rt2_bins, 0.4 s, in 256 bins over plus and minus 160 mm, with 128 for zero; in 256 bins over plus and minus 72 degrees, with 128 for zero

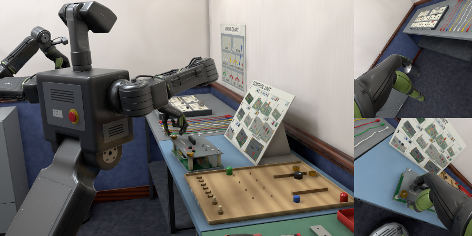R 438 -31 101, 0 -1 -100, 69 -72 1, 35, tips 14 22 124, 23 71 125, 6 72 125, -10 41 64, -21 39 58. L 300 501 321, -1 0 -100, -94 -35 1, 96, tips 15 12 123, 21 -106 124, 4 -106 125, -13 -107 122, -28 -104 102. Base. Camera -821 -1066 579, 75 61 -25, 62 -78 -5

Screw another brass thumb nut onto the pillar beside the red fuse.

0 127 124 177 128 128 129 162 128 128 128 128 128 128 128 128 128 128 127 129 128 128 128 128 128 128 128 128 128 0 128 128 128 128 128 128 128 128 128 128 128 128 128 128 128 128 128 128
